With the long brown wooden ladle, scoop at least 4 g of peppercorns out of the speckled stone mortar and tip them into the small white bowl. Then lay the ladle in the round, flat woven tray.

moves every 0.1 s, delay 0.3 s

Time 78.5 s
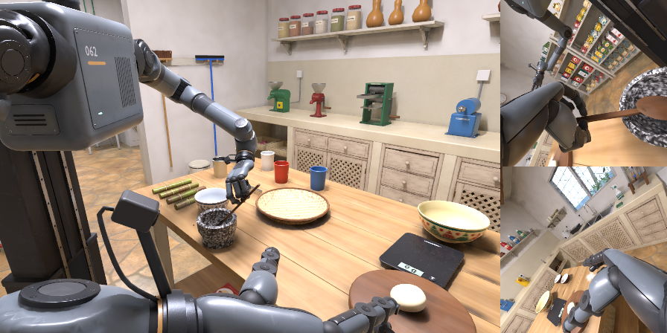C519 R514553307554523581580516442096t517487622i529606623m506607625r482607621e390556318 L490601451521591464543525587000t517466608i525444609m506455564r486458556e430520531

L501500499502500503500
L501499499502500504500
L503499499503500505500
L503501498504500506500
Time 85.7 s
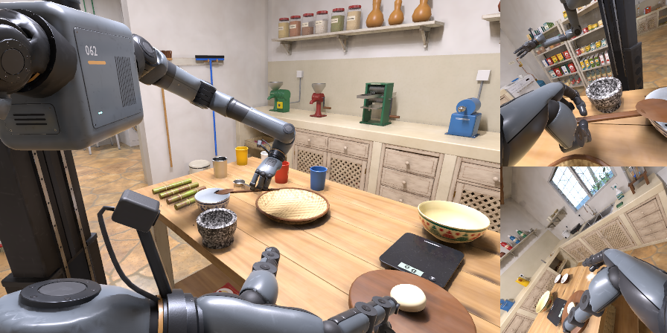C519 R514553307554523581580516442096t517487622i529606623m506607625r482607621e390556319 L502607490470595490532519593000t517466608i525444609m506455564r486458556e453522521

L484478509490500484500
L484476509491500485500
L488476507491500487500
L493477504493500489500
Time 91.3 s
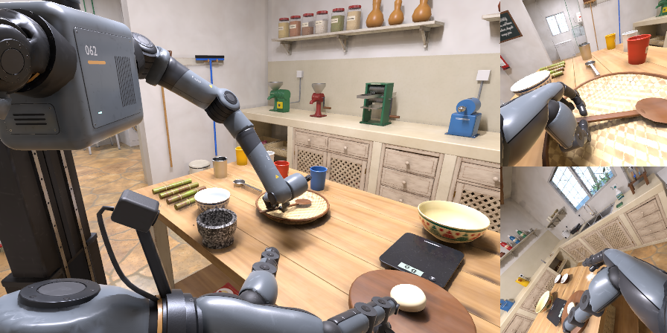C519 R514553307554523581580516442096t517487622i529606623m506607625r482607621e390556319 L524634503516592536575512435000t517466608i525444609m506455564r486458556e475531488

Lt500503500i500498500
L500500500t500503500i500497500
Lt500505500i501493500m500500502r500501502
Lt500509501i501489500m500501505r500501505
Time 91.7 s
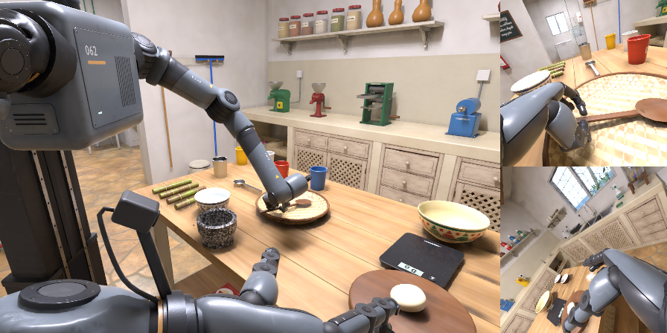C519 R514553307554523581580516442096t517487622i529606623m506607625r482607621e390556319 L524633503516592536575512435001t517467608i525443609m506455564r486458556e475531488

Lt500507501m500501507r500501505
Lt500504500m500501507r500501506
Lt500501499m500500505r500501505
Lt500500499m500500504r500501504
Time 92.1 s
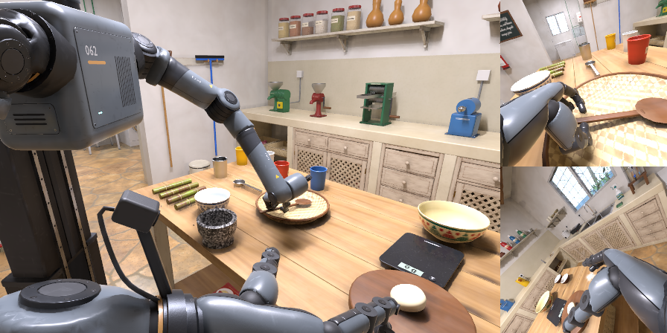C519 R515553307554523581580516442096t517487622i529606623m506607625r482607621e390556319 L524633503516592536575512435010t517473608i526436609m506456566r487459558e475531488

L500499500t500502499i500498499r500500503
L500492500t500507500i501493500
L499483500
L495472500t500505500
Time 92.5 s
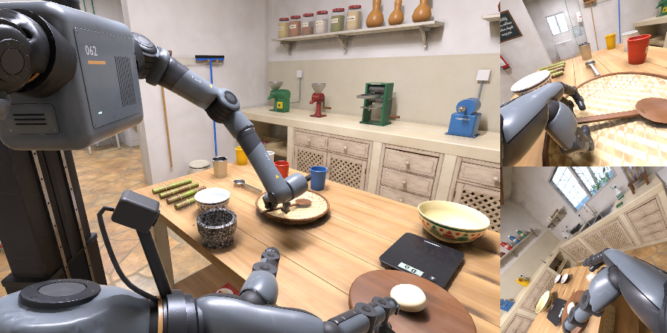C519 R514553307554523581580516442096t517487622i529606623m506607625r482607621e390556319 L524633503516592536575512435016t517477608i526431609m506457574r487460565e475531488

L491462501i500498500
L487456502
L483455502e494464532
L478454502
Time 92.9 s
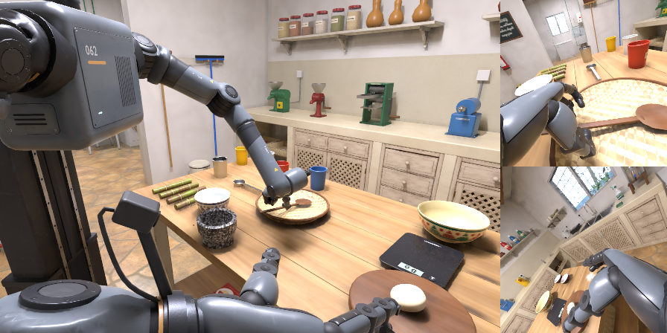C519 R515553307554523581580517442096t517487622i529606623m506607625r482607621e390556319 L523626503516592536575512435026t517483608i527424609m506457575r487460567e476525495

L473454502
L470454502
L469457503
L474466503
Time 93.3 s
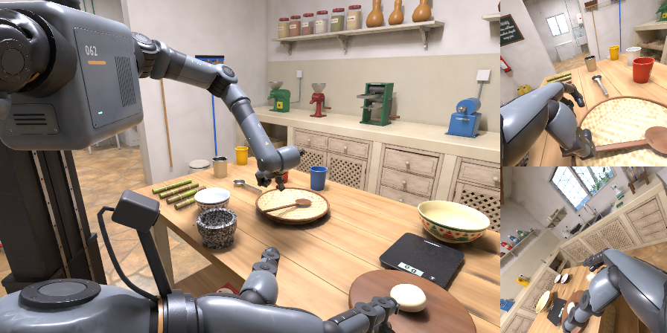C519 R514553307554523581580516442096t517487622i529606623m506607625r482607621e390556319 L518610503517592536575511435027t517484608i527423609m506457575r487460567e473510509

L481475502
L490487501
L497496500
hold
